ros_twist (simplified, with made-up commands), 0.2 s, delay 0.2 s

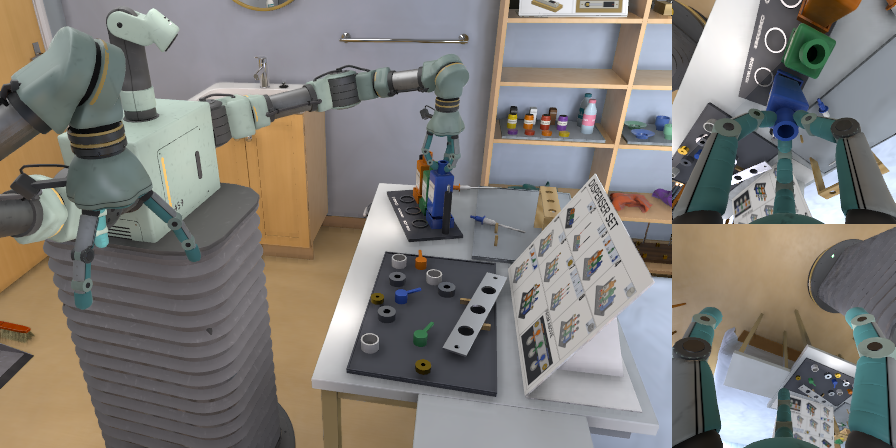R 279 -418 1175, 0 0 -100, 0 100 0, 142, tips 0 -82 147, 71 41 147, -71 41 147. L 580 465 990, 0 0 -100, 25 97 0, 21, tips 0 20 146, 16 -8 146, -16 -8 146. Base. Camera 713 -905 1537, -27 84 -47, 96 29 -2

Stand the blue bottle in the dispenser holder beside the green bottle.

right_twist: {linear: {x: 0.000, y: 0.000, z: 0.000}, angular: {x: 0.00, y: 0.00, z: 0.00}}
right_gripper: {position: 0.142}
right_thumb: {thumb_x: 0.000, thumb_y: 0.000, thumb_z: 0.000}
right_index: {index_x: 0.000, index_y: 0.000, index_z: 0.000}
right_middle: {middle_x: 0.000, middle_y: 0.000, middle_z: 0.000}
left_twist: {linear: {x: 0.002, y: 0.001, z: -0.026}, angular: {x: 0.00, y: 0.00, z: 0.00}}
left_gripper: {position: 0.006}
left_thumb: {thumb_x: 0.000, thumb_y: 0.000, thumb_z: 0.000}
left_index: {index_x: 0.000, index_y: 0.000, index_z: 0.000}
left_middle: {middle_x: 0.000, middle_y: 0.000, middle_z: 0.000}
cmd_vel: {linear: {x: 0.000, y: 0.000}, angular: {z: 0.00}}
